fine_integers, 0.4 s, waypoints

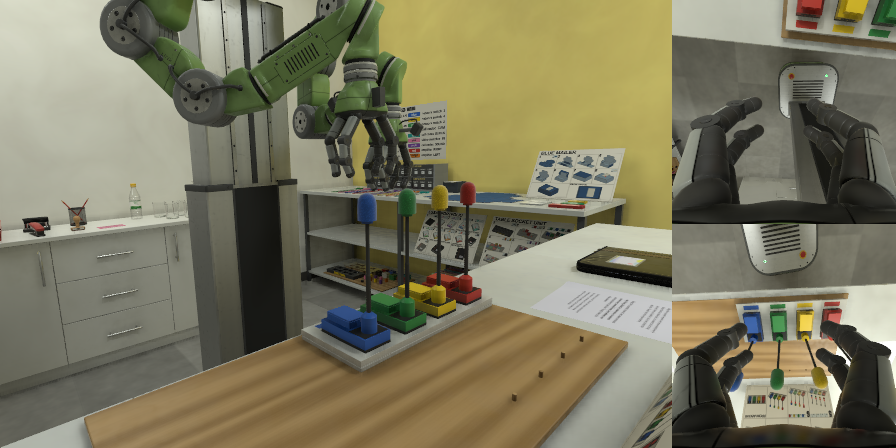R 315 -28 1038, 1 0 -100, 12 99 0, 81, tips 18 -48 146, 18 49 147, -18 47 147, -18 -47 147. L 220 180 994, 0 0 -100, -4 -100 0, 49, tips 18 33 147, 18 -32 147, -18 -32 147, -18 32 147. Base. Camera 775 -579 1057, -69 71 -17, 72 69 -3
31469,-2757,103846,1955,31212,51,8104,1833,-4824,14628,1842,4880,14664,-1842,4733,14654,-1842,-4745,14654,21965,17960,99363,-31387,580,-35,4932,1843,3283,14655,1842,-3249,14658,-1842,-3249,14658,-1842,3250,14660,0,0,0

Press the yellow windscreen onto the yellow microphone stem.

30447,-3150,102824,1950,31333,-53,7981,1833,-4848,14629,1842,4867,14669,-1842,4761,14590,-1842,-4796,14594,22059,17990,99341,-31382,582,-31,4959,1843,3323,14705,1842,-3239,14691,-1842,-3239,14692,-1842,3241,14694,5,3,0
